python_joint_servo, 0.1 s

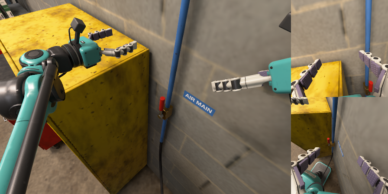R joints 31 -34 51 34 64 123, 328 -205 1604, 64 21 -74, 31 -95 0, 116. L joints 16 -16 93 85 60 94, 530 95 1601, 72 -69 -7, -69 -72 3, 116. Torso joints 349. Camera 50 3 1854, 66 2 -75, 4 -100 0
right.servo_j([0.539, -0.595, 0.892, 0.601, 1.113, 2.140])
right.gripper.move(0.116)
left.servo_j([0.285, -0.283, 1.616, 1.490, 1.049, 1.640])
left.gripper.move(0.116)
torso.move(0.349)

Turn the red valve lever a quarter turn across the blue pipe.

right.servo_j([0.536, -0.595, 0.893, 0.599, 1.112, 2.143])
left.servo_j([0.286, -0.284, 1.617, 1.490, 1.050, 1.641])
left.gripper.move(0.076)
